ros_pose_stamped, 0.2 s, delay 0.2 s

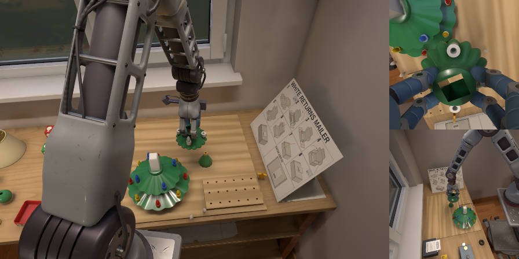R 688 -96 249, 0 -1 -100, 100 -4 0, 38, tips 19 -27 146, 18 28 146, -18 27 146, -18 -27 146. Base. Camera 68 -199 908, 68 10 -73, 12 -99 -2
pose: {position: {x: 0.6876, y: -0.0962, z: 0.2490}, orientation: {x: 0.722, y: 0.691, z: -0.001, w: 0.002}}
gripper: {position: 0.0383}
thumb: {thumb_x: 0.0189, thumb_y: -0.0267, thumb_z: 0.1460}
index: {index_x: 0.0184, index_y: 0.0276, index_z: 0.1459}
middle: {middle_x: -0.0184, middle_y: 0.0271, middle_z: 0.1460}
ring: {ring_x: -0.0184, ring_y: -0.0265, ring_z: 0.1460}
base: {forward: 0.0000, left: 0.0000, turn_left: 0.000}

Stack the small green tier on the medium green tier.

pose: {position: {x: 0.6652, y: -0.0624, z: 0.2714}, orientation: {x: 0.606, y: 0.796, z: -0.002, w: -0.001}}
gripper: {position: 0.0237}
thumb: {thumb_x: 0.0184, thumb_y: -0.0044, thumb_z: 0.1378}
index: {index_x: 0.0184, index_y: -0.0048, index_z: 0.1327}
middle: {middle_x: -0.0184, middle_y: -0.0052, middle_z: 0.1328}
ring: {ring_x: -0.0184, ring_y: 0.0049, ring_z: 0.1327}
base: {forward: 0.0000, left: 0.0001, turn_left: 0.000}
